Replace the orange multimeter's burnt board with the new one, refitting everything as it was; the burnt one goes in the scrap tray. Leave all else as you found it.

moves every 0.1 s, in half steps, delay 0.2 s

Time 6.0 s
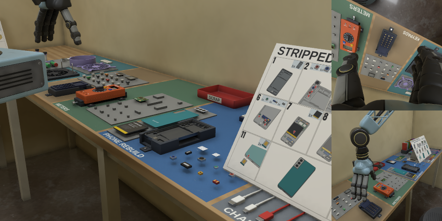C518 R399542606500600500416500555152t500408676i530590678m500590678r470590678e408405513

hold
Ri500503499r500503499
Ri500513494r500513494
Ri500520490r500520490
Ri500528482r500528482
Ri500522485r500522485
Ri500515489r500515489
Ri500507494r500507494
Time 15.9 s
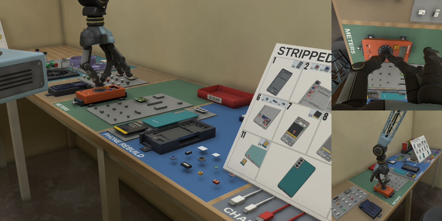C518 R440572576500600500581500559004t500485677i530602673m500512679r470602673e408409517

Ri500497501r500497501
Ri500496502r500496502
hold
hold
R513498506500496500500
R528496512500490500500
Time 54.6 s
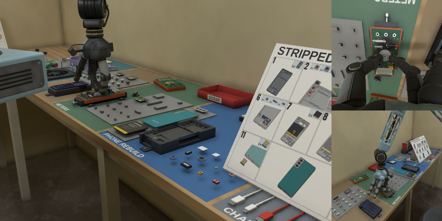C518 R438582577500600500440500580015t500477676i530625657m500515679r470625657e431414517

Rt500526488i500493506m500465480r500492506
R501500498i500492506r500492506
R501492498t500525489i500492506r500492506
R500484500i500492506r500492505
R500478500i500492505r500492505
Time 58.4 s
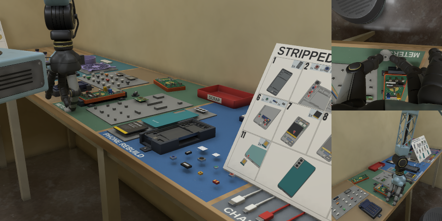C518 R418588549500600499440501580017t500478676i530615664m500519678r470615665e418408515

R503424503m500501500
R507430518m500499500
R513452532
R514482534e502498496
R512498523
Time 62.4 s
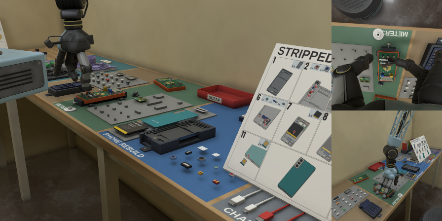C518 R424574563500600499440501580052t500453673i530624657m500529661r470624657e421403507

R507500514t500510492
R507502514t500508496m500499500
R505504513t500506499
R505502513t500505500
R504500511
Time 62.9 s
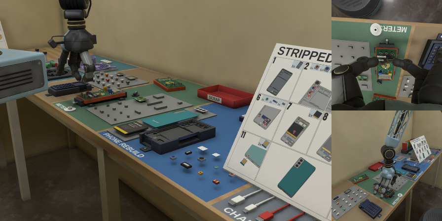C518 R426574567500600499440501580032t500469657i530624657m500524660r470624657e422405509

R504500511t500506499i500497503m500494497r500497503
R504502511t500502501i500501500m500499500r500501500
R506502511t500502499i500499501m500495498r500499501
R506502511t500500501i500501499m500503502r500501499
R504502511i500501499m500503501
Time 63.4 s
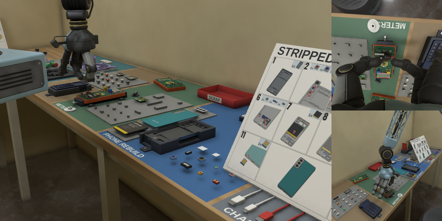C518 R427574570500600499440501580023t500474657i530624657m500521659r470624657e423406510

R504502511
R505502509
R505502509
R504502511
R504504511
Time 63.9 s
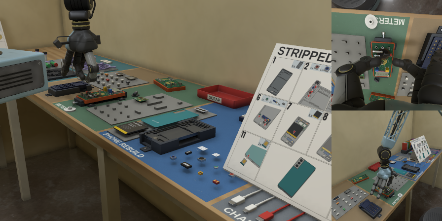C518 R428575572500600499440501580026t500474658i530623659m500524660r470624657e424407512

R505518509
R505532504
R502534501
R500522500
R498510499
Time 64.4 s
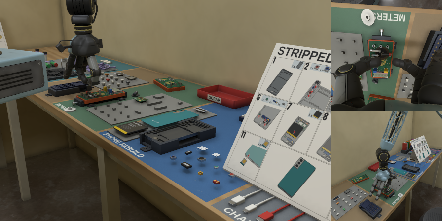C518 R429580574500600499440501580026t500474658i530623658m500524660r470624657e425411515

hold
hold
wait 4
R500506500
R500512500
R500514500
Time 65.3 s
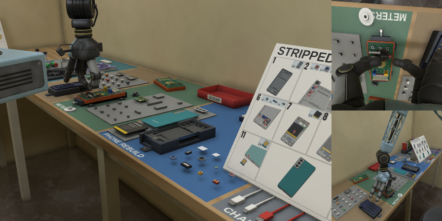C518 R429582574500600500440500580026t500474658i530623658m500524660r470624657e425412517

R500510500502500501500
R501508498
R501506498
R500506500
R500504500
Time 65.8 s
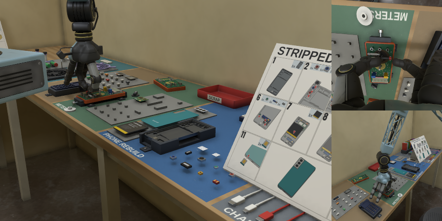C518 R429585574500600500440500580026t500474658i530623658m500524660r470624657e426414519

hold
hold
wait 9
R498500499
hold
hold
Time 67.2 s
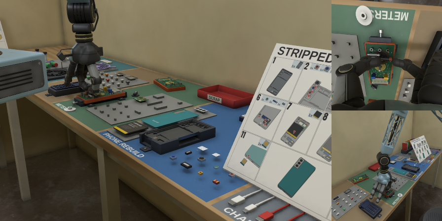C518 R429585574500600500440500580026t500474658i530623658m500524660r470624657e426415519

R501502498
hold
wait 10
Rt500504500m500497500
Rt500506500m500495500
Rm500495500
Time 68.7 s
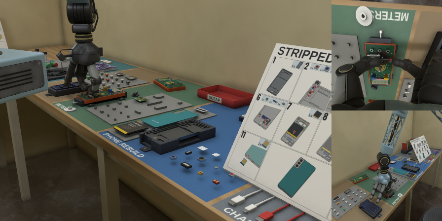C518 R429586574500600500440500580026t500474658i530623658m500524660r470624657e426415519

Rt500501500m500495500
Rt500501498i500501499m500495498r500499501
Rt500507495i500498502m500487493r500494505
Rt500513492i500494505m500480487r500493506
Rt500515491i500491507m500477486r500492506
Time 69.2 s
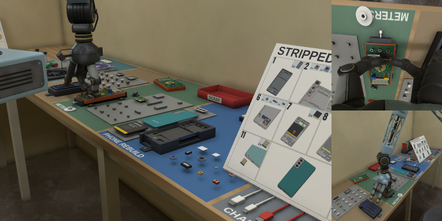C518 R429586574500600500440500580020t500477658i530623659m500520661r470624657e426415519

Rt500516491i500491507m500476486r500492506
R500502500i500494505r500492506
R500504500504500502500i500497502r500492505
R501504498508500506500r500492505
R501504498513500510500i500498501r500492505
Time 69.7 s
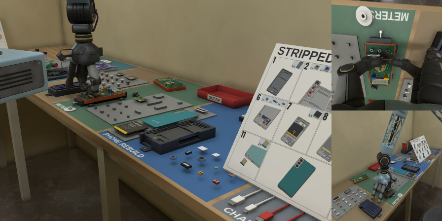C518 R429586574500600500440500580020t500477658i530610669m500520660r470612667e426415519

R501504498516500513500t500515492i500497502r500492505
R501502498518500514500i500497502m500475485r500492505
R501502498516500513500i500496502r500492504
R500502500517500512500i500499501m500474483
R500502500515500511500t500514494i500499500
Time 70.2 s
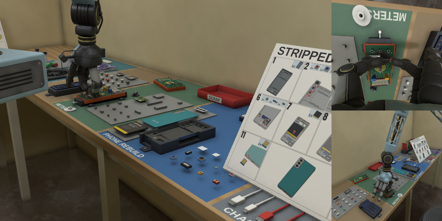C518 R429586574491599512441485579020t500478657i530606671m500521662r470600674e437414514

R500502500511500509500i500499501r500497501
R497502501t500513494i500502499
R497500501
R497498501
R497494501
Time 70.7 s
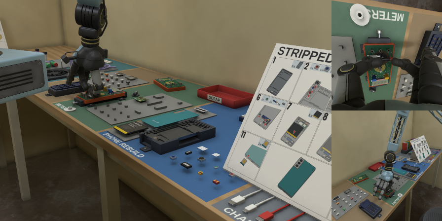C518 R430585574485597520442476578020t500478657i530604673m500521662r470594676e448415509

R497492501
R497490501
R497490501497500497500
R497492501495500496500
hold
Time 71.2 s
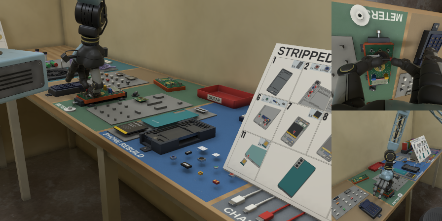C518 R430584574485597520442475578019t500478658i530606672m500520662r470594676e449414507

R499498502
hold
hold
Rt500516491i500505496r500513494
Rr500514493
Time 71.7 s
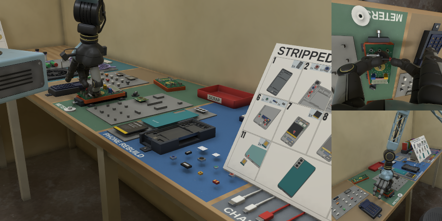C518 R430583574487598518442478578019t500477659i530606672m500519661r470594676e445413508

Ri500505496r500514492
Rr500513491
Ri500506496r500513491
Rr500513490
Rr500510492
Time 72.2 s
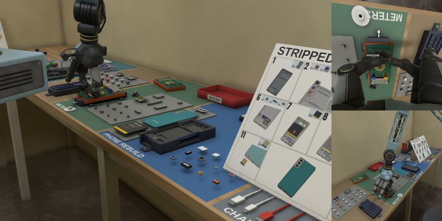C518 R430583574487598518442478578019t500477659i530605672m500519661r470612666e445413508

Ri500505496r500508493
hold
hold
R499502502
R497506501
